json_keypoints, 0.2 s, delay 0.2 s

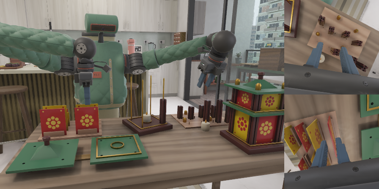R 664 -107 909, 0 0 -100, 100 -6 0, 20. L 687 410 961, -45 -8 -89, -17 99 0, 39. Camera 1490 -108 1115, -94 26 -22, 27 96 1
{"right": {"points": [664.2, -106.4, 1028.7, 644.5, -105.5, 908.7, 684.1, -107.7, 908.8]}, "left": {"points": [740.8, 419.4, 1067.8, 682.3, 438.8, 960.8, 692.2, 381.0, 960.9]}}

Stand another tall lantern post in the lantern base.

{"right": {"points": [664.3, -106.6, 1028.4, 644.6, -105.7, 908.4, 684.2, -107.9, 908.4]}, "left": {"points": [742.8, 444.6, 1021.9, 684.6, 465.3, 914.8, 693.9, 407.4, 914.7]}}
